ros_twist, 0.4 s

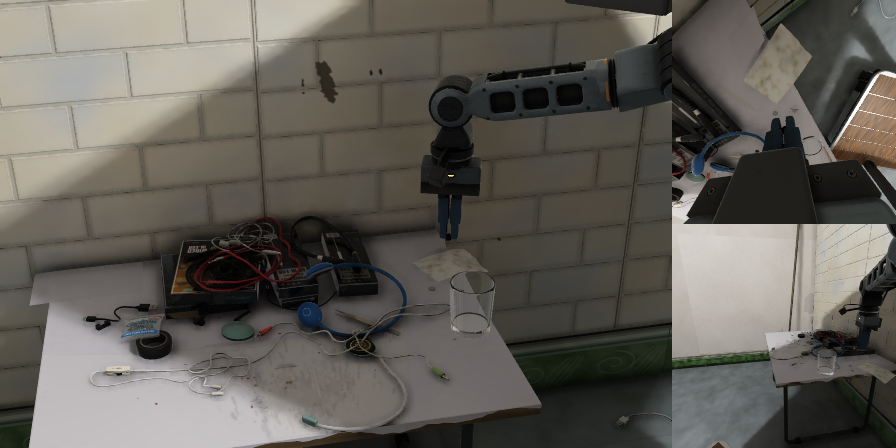R 766 -159 518, -1 3 -100, -91 -41 0, 7. Camera 106 1113 1275, 51 -73 -46, -83 -56 -2

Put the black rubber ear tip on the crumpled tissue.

twist: {linear: {x: 0.069, y: -0.079, z: -0.150}, angular: {x: -0.05, y: -0.02, z: 0.00}}
gripper: {position: 0.006}
